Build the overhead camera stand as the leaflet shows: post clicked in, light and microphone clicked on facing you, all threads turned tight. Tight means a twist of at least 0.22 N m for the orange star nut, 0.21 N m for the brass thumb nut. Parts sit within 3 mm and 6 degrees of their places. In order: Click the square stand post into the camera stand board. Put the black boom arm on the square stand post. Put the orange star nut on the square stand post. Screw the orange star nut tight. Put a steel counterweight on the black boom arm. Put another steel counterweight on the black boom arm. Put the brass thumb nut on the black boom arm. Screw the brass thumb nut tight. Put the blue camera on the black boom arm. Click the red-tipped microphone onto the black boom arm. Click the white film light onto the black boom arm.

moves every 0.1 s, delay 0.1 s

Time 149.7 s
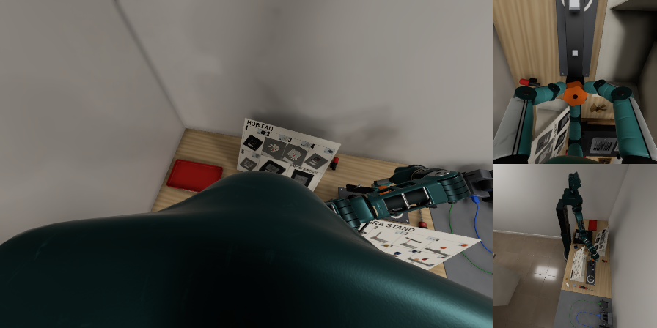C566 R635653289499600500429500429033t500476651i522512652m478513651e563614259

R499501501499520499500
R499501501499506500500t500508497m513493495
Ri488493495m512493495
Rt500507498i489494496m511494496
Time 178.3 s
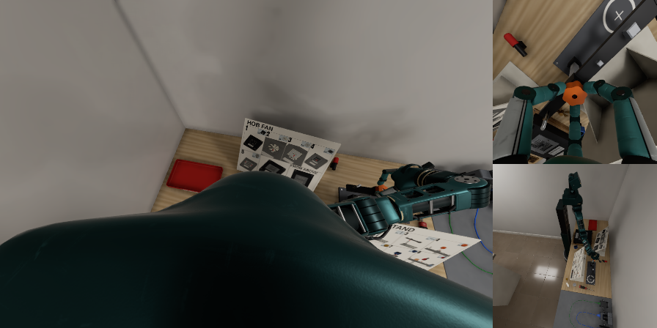C566 R635653289499600499494499400033t500475651i521512651m478513651e571606258

R500500500500555500500t500514495i482489491m519489491
R499500500500555500500t500513494i483490491m518490491
R500500500500545499500t500512495i484490492m517490492
R500500501500525499500t500511496i485491493m516491493
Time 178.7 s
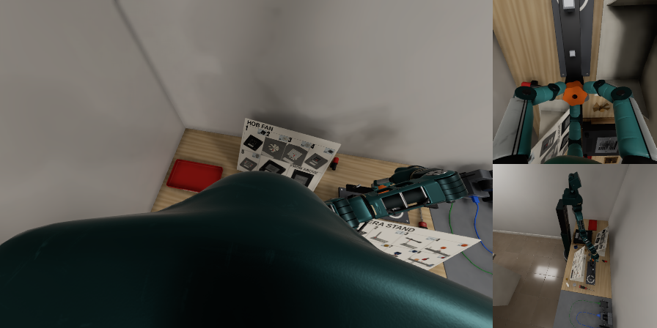C566 R635653289499600500425499434033t500475651i521512651m478513651e562616260

Ri485491493m515491493
Rt500510496i486492493
R500500500i487492494m514492494
Rt500505498i492495497m508495497
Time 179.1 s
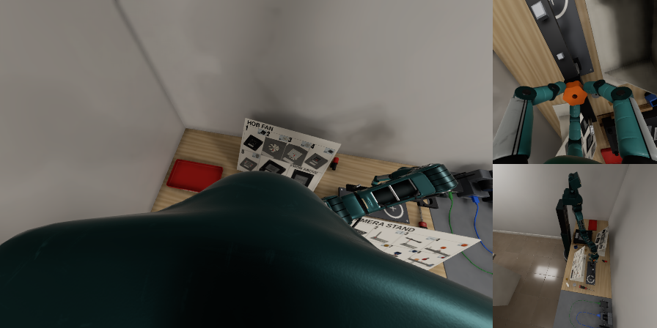C566 R635653289500600500412500452033t500475651i521512651m478513651e560617262

R500500500500499500500t500501500i499500500m501499500
R500500500500495500500t500499500i501500500m499500500
R500500500500489500500t500499500i501501500m499501500
R500500500500477500500t500498500i501501500m499501500
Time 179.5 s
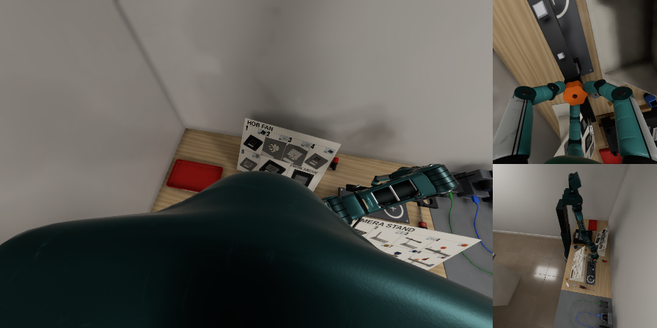C566 R635653289500600500414500449036t500474652i523513652m477513652e560617261

R500500500500463500500m499501500
R500500500500452500500i501501499
R500500500500448500500
R501499500500448500500
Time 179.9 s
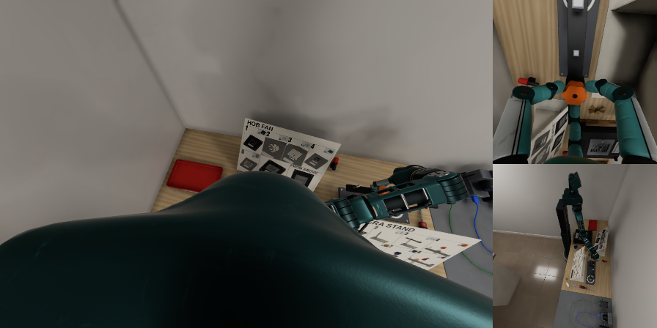C566 R635653289500600500447500415039t500472652i524514652m476514652e564614259

R501499500500448500500t500499500
R501499500500451500500i501500501m499501500
R500499501500458500500t500498500i501501501
R500500501500464501500i502501501m498501500
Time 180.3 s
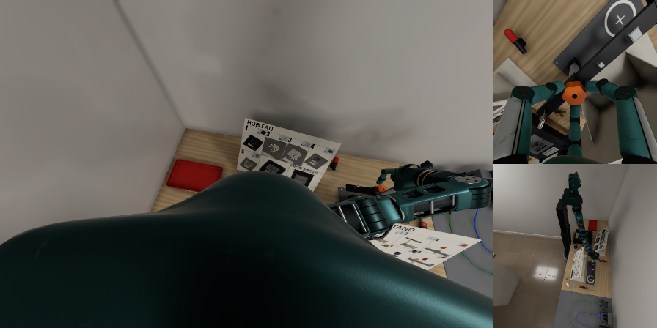C566 R635653289501600499518499402041t500471652i525514651m475514652e573602258

R500500500500471501500
R499499500500484500500
hold
Rt500499500
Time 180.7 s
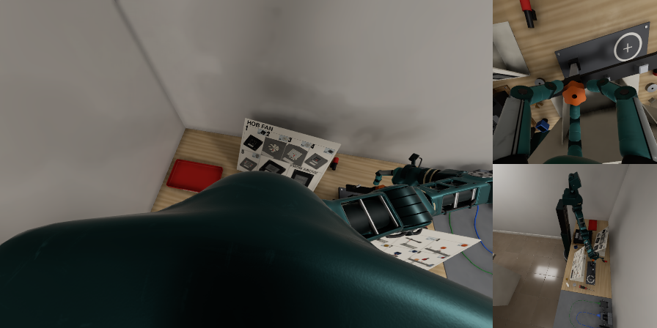C566 R635653289500600500555500416044t500470652i526515652m474515652e581587261

hold
Rt500503500i497498500m503498500
R501500500500501500500
R501500500500502500500i496498500m503498500
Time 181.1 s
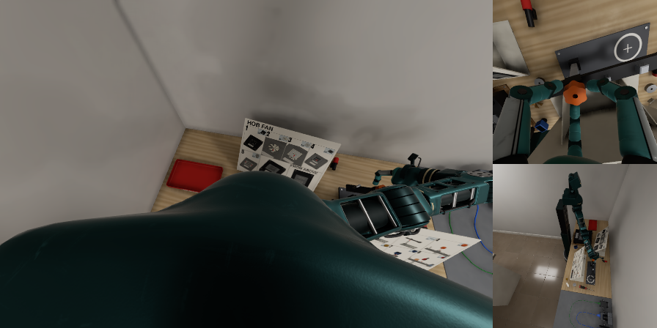C566 R635653289500600499555499417044t500470652i526515652m474515652e580588261

R500500500500505500500t500504500i496498500m503498500
R500500500500512500500i496498500m499500500
R500500500500525500500t500504500i496498500
R499500500500537500500t500502499i497498498m504497498
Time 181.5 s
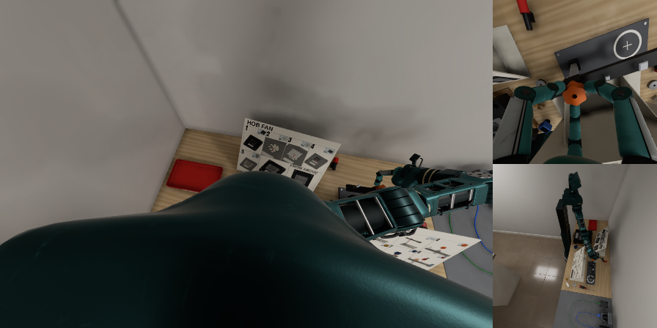C566 R635653289500600499548499412037t500474652i522513652m476514652e579591260

R499501499501545500500t500506497i492496496m511494496
R499501499501551500500t500510496i487493494m516491494
R499500500500554500500t500511496i485492494m516491494
R499500500500555500500i486492494
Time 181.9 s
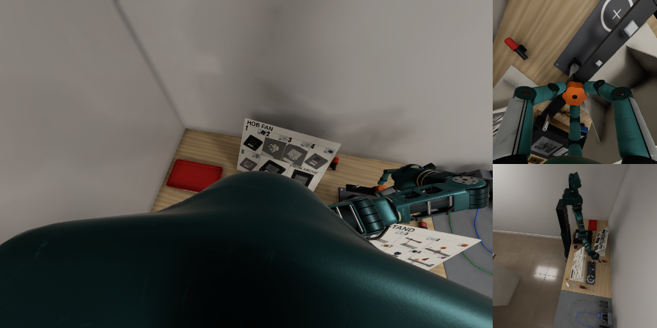C566 R635653289500600500489500401034t500475652i521512652m477513652e570607258

R499500500500556499500
R499500500500555499500
R500499501500539499500
R500499501500518500500
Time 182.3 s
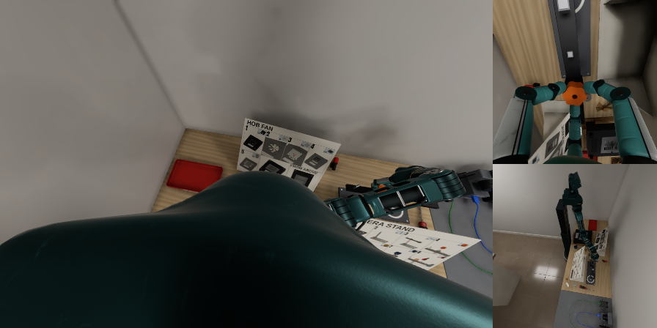C566 R635653289500600500421500438034t500475652i521512652m477513652e561616260

hold
hold
hold
hold
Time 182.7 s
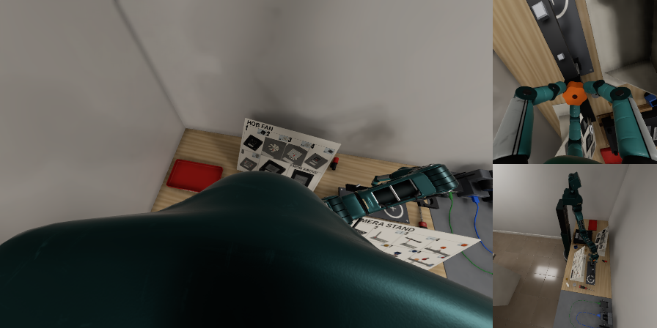C566 R635653289500600501413500451034t500475652i521512652m477513652e560617262

Rt500506498i491495496m510494496
R499500501500498500500t500502499i498499499m502499499
R500500501500491500500t500499500i501500500m499500500
R500500501500483500500t500499500i501500500m499501500
R499500500500469500500t500498500i501501500m498501500
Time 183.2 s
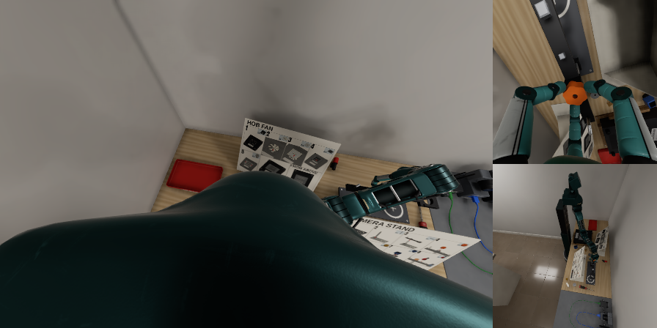C566 R635653289500600500415500447036t500474652i523513652m476514652e560617261

R499500500500456500500t500497500i501501500m498501500
R500500500500449500500t500497500m498501500
R501500500500448500500i501501499
R501500500501448500500
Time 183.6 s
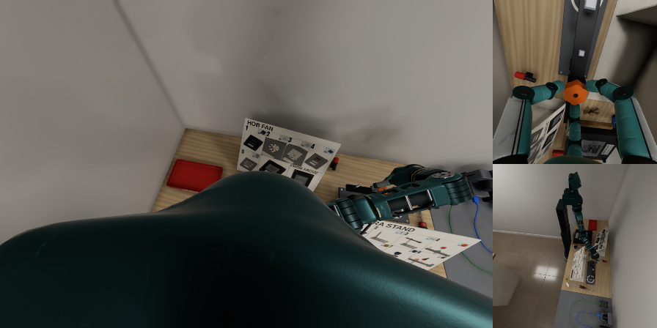C566 R635653289500600500457500410041t500471652i525514653m474515652e565612259

R500500500501449500500
R500499500501455500500i501501500
R500499500500460500500t500499500
R500499500500467500500i501501501
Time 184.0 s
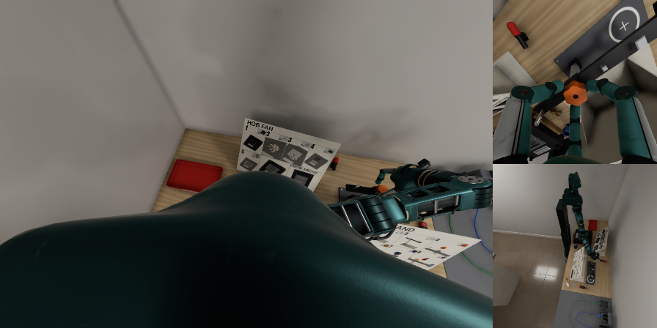C566 R635653289500600500526500403043t500470652i526515652m474515652e575599259

R499500501500480500500m499500500
hold
R499500500500499500500
R500499499
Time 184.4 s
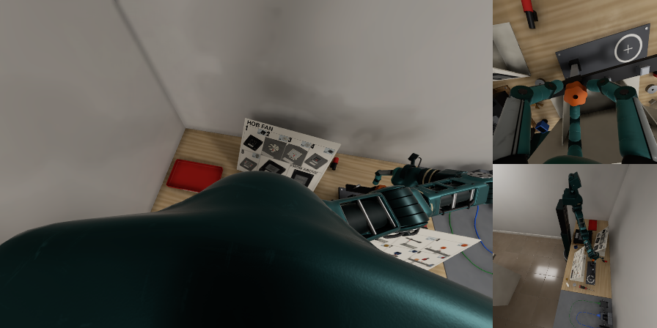C566 R635653289500600501555500416045t500470652i527515653m473515652e580588260

R500500499
hold
Rt500502500i497498500m503498500
Rt500504500i495497500m504498500
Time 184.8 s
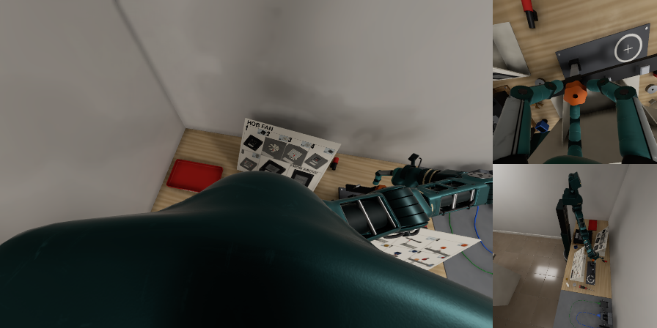C566 R635653289500600501555500416045t500470652i527515653m473515652e580588260

R500500500500502500500m504498500
R500500500500504500500t500504501i495497500m504498500
R500500500500510500500t500504501i495497500m501500500
R500500500500524500500t500499500i499499499
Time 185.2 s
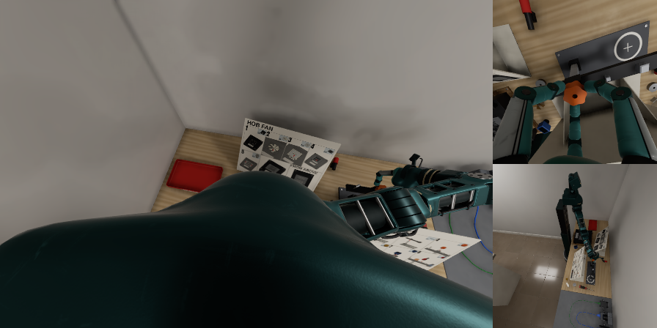C566 R635653289500600501551500414036t500474653i522513653m476514653e580589260

R500501500500538500500t500504498i493496497m508496497
R499501500500547500500t500509496i488493494m514492494
R499500500500552500500t500513495i485491493m517490492
R499500500500554501500
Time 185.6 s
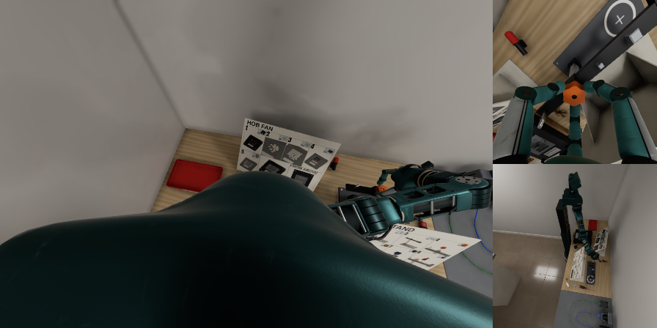C566 R635653289500600500498500400035t500474652i521512652m477514653e572604258

R499500501500555501500
R499500501500556500500
R499500501499555500500
R500500501499540499500
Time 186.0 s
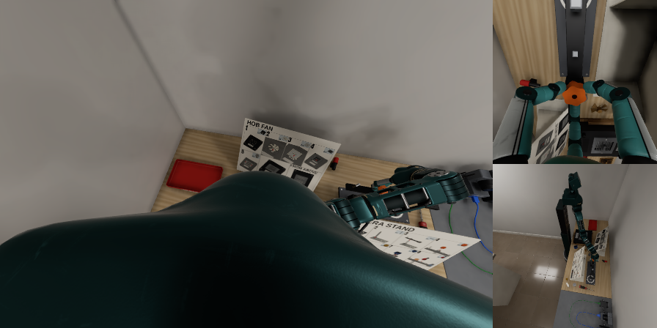C566 R635653289499600501428500430033t500475652i521512652m477513652e563614259

R500500501499519499500
hold
hold
Rt500510496i486492493m513492494
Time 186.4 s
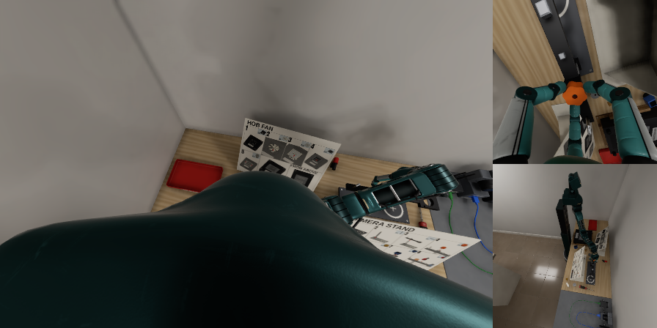C566 R635653289500600500413500450034t500475652i521512652m477513652e560617262

R500500501500499500500t500504499i494496498m506496498
R500500501500493500500t500499500i500500501m500500501
R500500501500484500500i501500500m499501500
R500501500500470501500t500498500i501501500m499501500
